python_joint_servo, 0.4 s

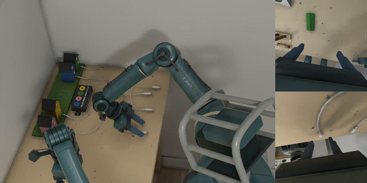R joints -57 137 30 92 133 -97 18, 350 -340 839, -68 -7 -73, 10 -99 -1, 50. L joints 124 9 -104 66 -57 97 -125, 495 27 1041, 0 0 -100, 0 -100 0, 110. Torso joints 259. Base. Camera 132 637 2134, 15 -66 -73, -99 -16 -5
right.servo_j([-0.994, 2.398, 0.531, 1.603, 2.314, -1.694, 0.320])
right.gripper.move(0.050)
left.servo_j([2.160, 0.157, -1.814, 1.146, -0.986, 1.691, -2.189])
left.gripper.move(0.110)
torso.move(0.259)
base.move(0.000, 0.000, 0.000)

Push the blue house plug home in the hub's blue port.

right.servo_j([-1.008, 2.399, 0.525, 1.605, 2.302, -1.676, 0.323])
right.gripper.move(0.026)
